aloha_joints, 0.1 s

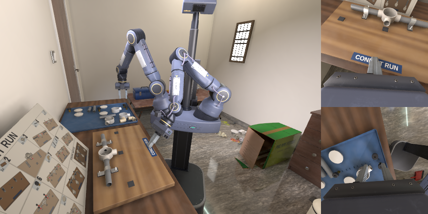R joints 81 6 -35 114 18 45 -149, -63 -525 103, 1 0 -100, -37 93 0, 39. L joints -81 74 -47 115 -38 -32 64, 415 -150 36, 50 -46 -73, -67 -74 1, 0. Torso joints 533. Base. Camera 1002 16 478, -91 -19 -36, -22 98 4
[-1.415, 1.286, -0.820, 2.011, -0.671, -0.555, 1.113, 0.00, 1.420, 0.096, -0.616, 1.987, 0.306, 0.784, -2.594, 0.36, 0.533, 0.000, 0.000, 0.000]

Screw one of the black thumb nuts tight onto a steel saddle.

[-1.391, 1.289, -0.791, 2.008, -0.713, -0.524, 1.130, 0.00, 1.522, 0.178, -0.547, 1.982, 0.388, 0.724, -2.679, 0.36, 0.531, 0.000, 0.000, 0.000]
